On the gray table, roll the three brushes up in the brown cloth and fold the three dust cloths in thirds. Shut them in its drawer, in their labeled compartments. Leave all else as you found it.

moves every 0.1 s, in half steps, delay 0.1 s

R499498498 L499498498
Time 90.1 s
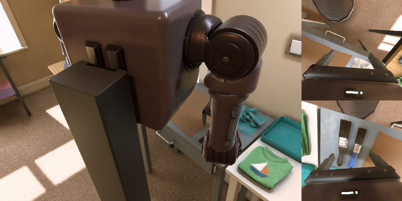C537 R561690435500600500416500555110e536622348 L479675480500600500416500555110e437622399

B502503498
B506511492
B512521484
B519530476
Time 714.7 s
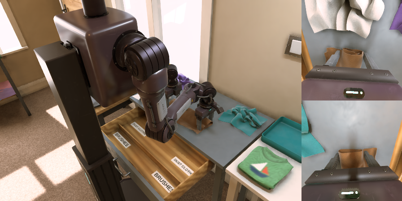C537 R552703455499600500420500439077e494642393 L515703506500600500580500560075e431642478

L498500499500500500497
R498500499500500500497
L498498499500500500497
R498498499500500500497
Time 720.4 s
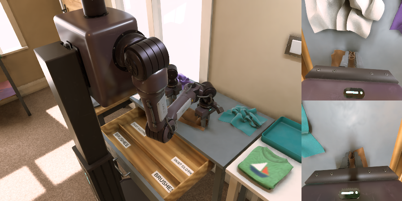C537 R552703455500600500420500440015e495642393 L515703506500600500580500560015e431642478

L498498499501500498497
R498500499500500500497
L497500500500500500497
R498498499500500500497
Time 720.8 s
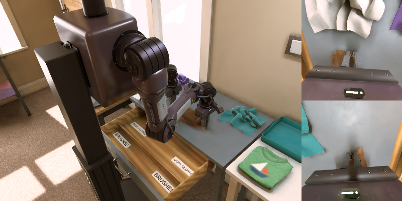C537 R552703455500600500420500440011e495642393 L515703506500600500580499560010e430642478

L500500500500500500497
hold
hold
hold
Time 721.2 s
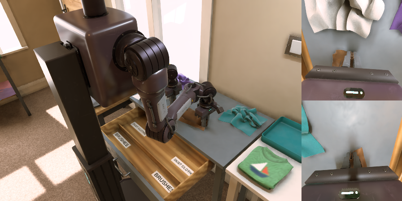C537 R552703455499600500420500440009e495642393 L515703506500600500580500560009e431642478

hold
hold
hold
hold
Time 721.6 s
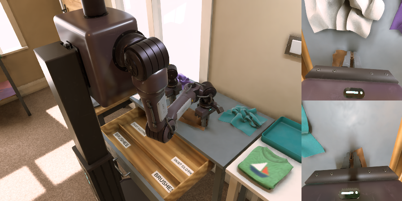C537 R552703455499600500420500440009e495642393 L515703506500600500580500560009e431642478

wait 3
R500488500 L498488499
R500478500 L498478499
R501472498 L498474499
R500472497 L497472498
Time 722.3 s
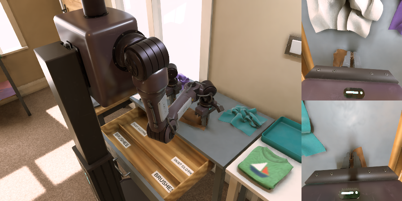C537 R552700456499600500420500440009e497642391 L515700506500600500580500560008e431642476

R498472499501500498500e522498494 L497470498
R498472499 L497472498
R498472499 L498472499
R498474499 L498476499
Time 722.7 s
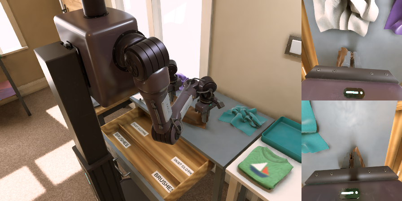C537 R552694456500600501420501440009e501642388 L515694506500600500580500560008e431642474

R498484499 L500484497
L497494498
hold
hold
